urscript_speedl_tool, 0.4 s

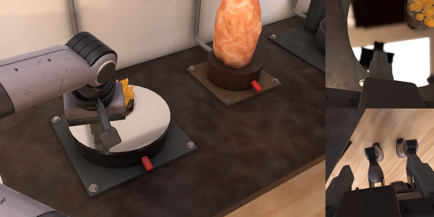R 304 302 382, 0 100 0, 97 0 -25, 94. L -114 467 481, -7 95 29, 98 1 22, 0. Camera 1343, 1 65 76, 100 -2 0

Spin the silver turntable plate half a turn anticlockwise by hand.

speedl(in_tool([0.000, 0.000, 0.000, 0.00, 0.00, 0.00]), a=5) # right
rq_move(0) # right
speedl(in_tool([-0.008, 0.168, -0.004, 0.00, 0.00, 0.00]), a=5) # left
rq_move(254) # left
